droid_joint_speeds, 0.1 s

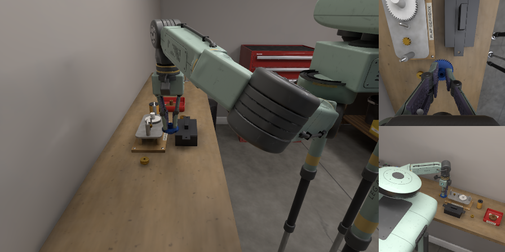R joints -53 108 71 114 -115 -100 25, 627 -58 115, -1 0 -100, -100 3 1, 13. Torso joints 609. Base. Camera 570 534 406, 0 -89 -46, -100 0 1

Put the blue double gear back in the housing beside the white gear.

[0.56, 0.20, 0.02, -0.69, -0.06, -0.19, 0.04, 0.93, -0.001, 0.000, 0.000, 0.00]
